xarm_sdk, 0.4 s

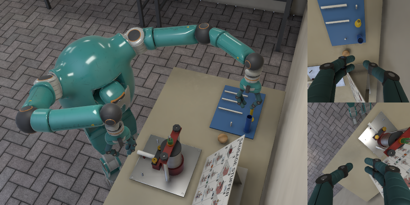R 490 -153 351, -1 0 -100, 26 96 0, 27, tips 0 -22 145, 12 22 147, -12 21 147. L 586 430 237, 9 -10 -99, 93 37 5, 19, tips 0 19 146, 12 -17 146, -12 -17 147. Base. Camera 1176 -390 1463, -55 32 -77, 60 79 -10
right.set_servo_cartesian([490.5, -153.2, 351.0, -179.8, -0.8, 164.6])
right.set_gripper_position(181)
right.move_thumb(0.0, -22.4, 145.3)
right.move_index(11.5, 21.7, 146.9)
right.move_middle(-11.5, 21.5, 147.0)
left.set_servo_cartesian([585.8, 430.2, 236.6, 177.2, 7.4, 111.1])
left.set_gripper_position(126)
left.move_thumb(0.0, 18.8, 145.5)
left.move_index(11.5, -17.0, 146.2)
left.move_middle(-11.5, -17.1, 146.5)
base.move(0.0, 0.0, 0.0)

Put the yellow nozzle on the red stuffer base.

right.set_servo_cartesian([490.3, -153.2, 351.1, -179.8, -0.8, 164.6])
right.set_gripper_position(184)
right.move_thumb(0.0, -22.7, 145.4)
right.move_index(11.5, 21.4, 147.0)
right.move_middle(-11.5, 22.1, 147.3)
left.set_servo_cartesian([552.9, 506.1, 177.7, 181.2, 9.4, 140.0])
left.set_gripper_position(131)
left.move_thumb(0.0, 19.1, 145.6)
left.move_index(11.5, -17.4, 146.3)
left.move_middle(-11.5, -17.7, 146.5)
